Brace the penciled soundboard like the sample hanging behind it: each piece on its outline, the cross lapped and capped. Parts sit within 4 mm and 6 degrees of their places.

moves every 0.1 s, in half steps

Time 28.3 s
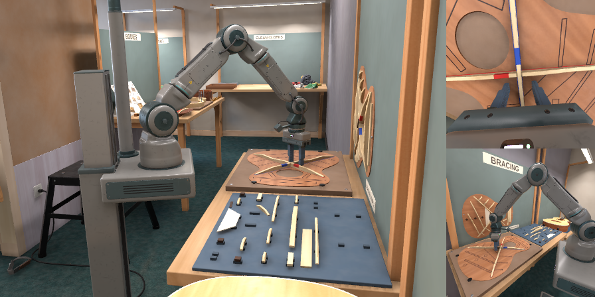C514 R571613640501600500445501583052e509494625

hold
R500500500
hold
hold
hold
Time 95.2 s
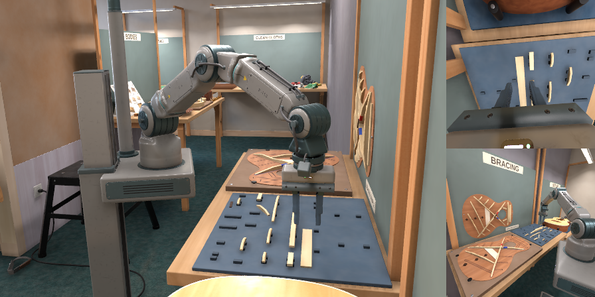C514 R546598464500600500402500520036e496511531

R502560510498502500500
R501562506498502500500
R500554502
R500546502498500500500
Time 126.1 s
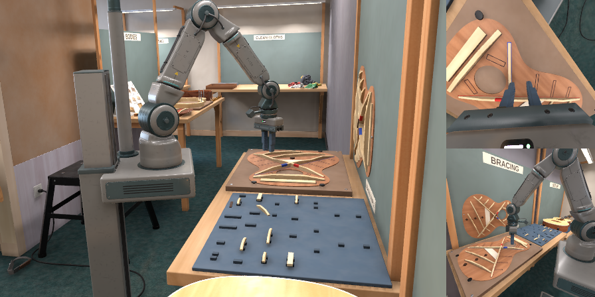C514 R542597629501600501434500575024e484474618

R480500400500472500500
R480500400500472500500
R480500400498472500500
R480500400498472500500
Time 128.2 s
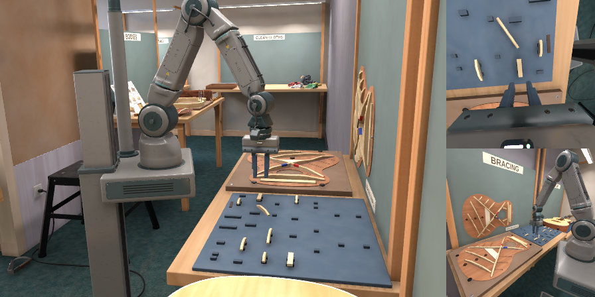C514 R529601562500600500402500520024e484471586

R495526477500500498500
R494534475
R494536481
R495538487
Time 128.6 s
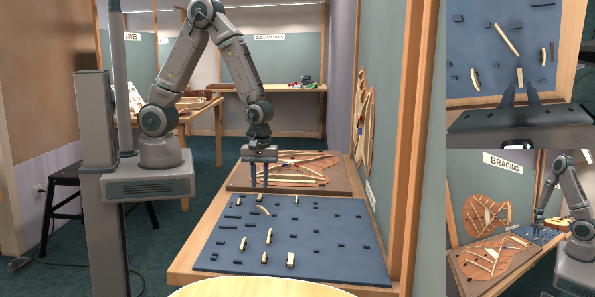C514 R528608557501600500402501520024e489474582

R498538492
R500532498500502498500
R500524500
R500518500
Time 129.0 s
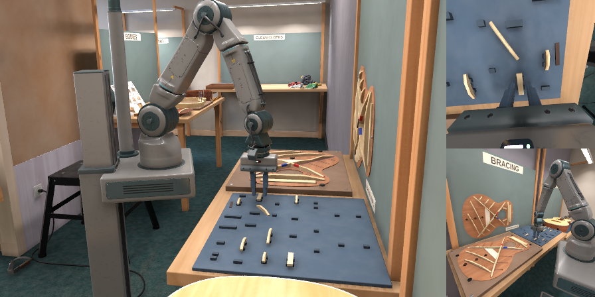C514 R528615556501600500402501521024e494478578

R502512500
R500506500
hold
hold
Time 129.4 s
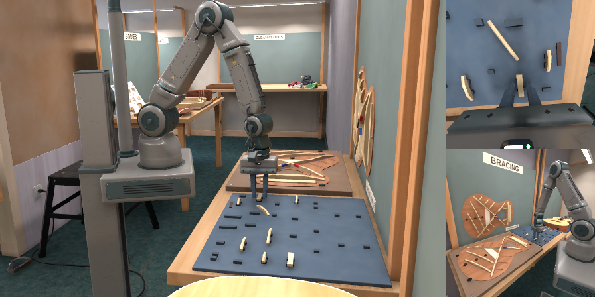C514 R528616556501600500402501521024e495479577

hold
R500500500500500500484
hold
hold
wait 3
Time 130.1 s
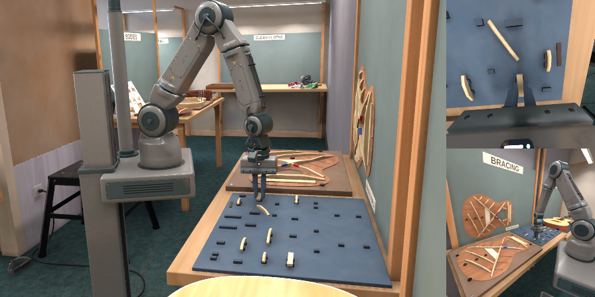C514 R528616556501600500402501521011e495478577

R500480500
R502458502
R508444507500502500500
R516440515500506502500
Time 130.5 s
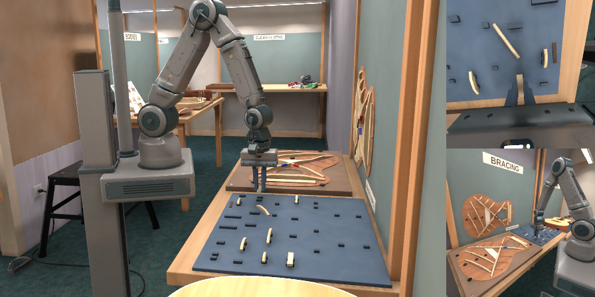C514 R528608557502600500402502522011e490475581

R534444533500510502500
R552452552500512502500
R565466563500514500500
R571480570500514500500
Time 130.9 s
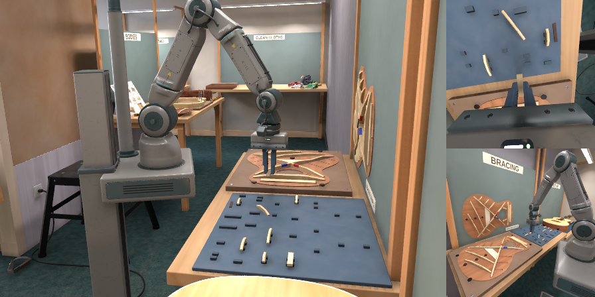C514 R538598567501600500405501530011e487472589

R571492572500514500500
R571498572500514500500e538520541
R571500572500512500500e540522542
R573502572500512500500e539526538
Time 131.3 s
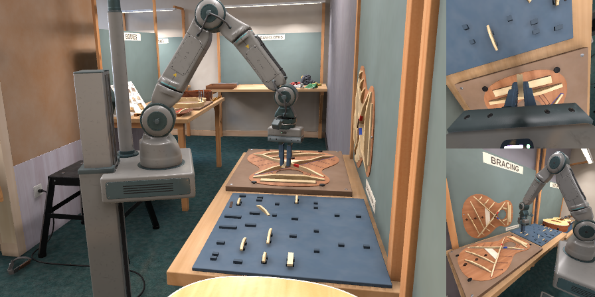C514 R553597583500600500408500539011e494476598

R573508570502514500500e543530536
R569516569502514500500
R563522564502512500500
R553528554500510500500
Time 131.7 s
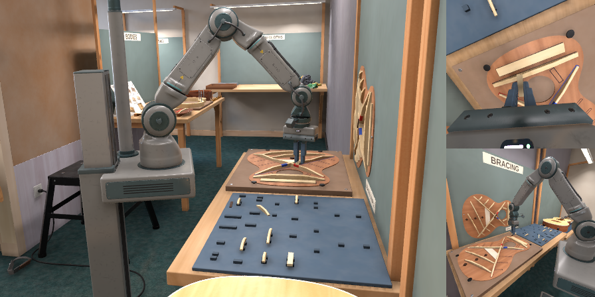C514 R568600597500600500412500548011e503483605

R540528540500508500500
R526526527500506500500
R516518515502504498500
R508510507
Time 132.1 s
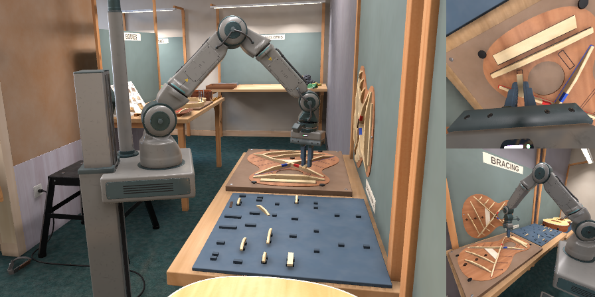C514 R574605604500600500415500552011e509488609

R502502502500502500500
hold
hold
hold
hold
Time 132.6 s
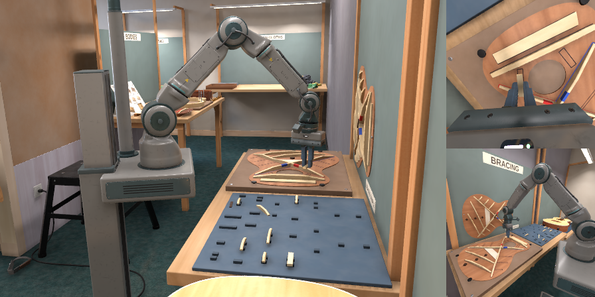C514 R575605604500600500415500553011e509489609

hold
R498512500500498498500
R496524501
R498530500
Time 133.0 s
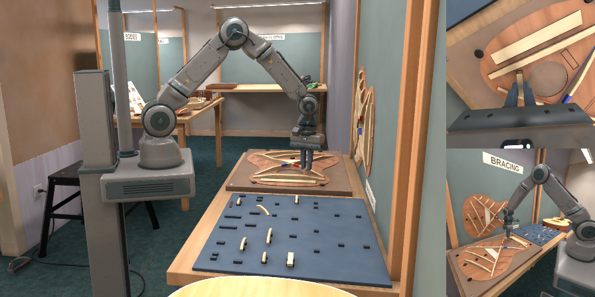C514 R574609604501600500415501552011e510490609

R500528498
R500522498
R500518500
R500514500
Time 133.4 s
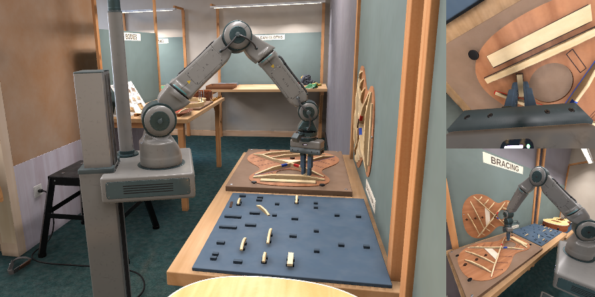C514 R574613604501600500415501552011e513492609

R500510500
hold
R500504500
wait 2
R500504500498500500513
hold
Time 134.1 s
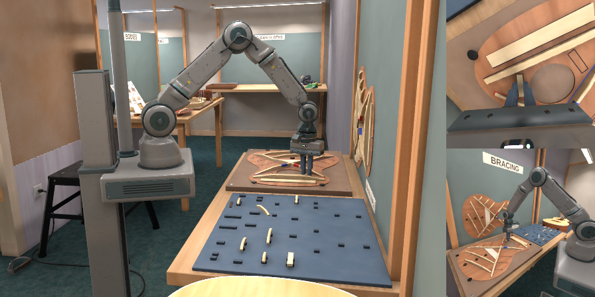C514 R574614604501600500415501552016e513493610

R500504500500500500500
hold
hold
hold
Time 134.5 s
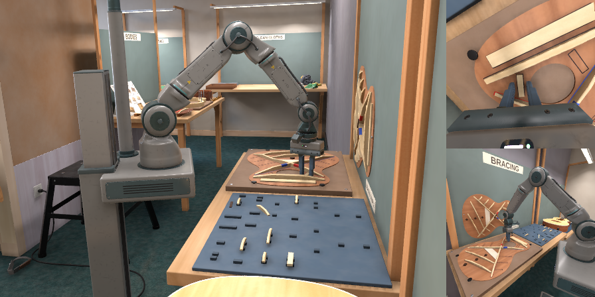C514 R574614604501600500415501552024e513493610

R500482500
R500462498
R496444491500498500500
R492440475500496500500
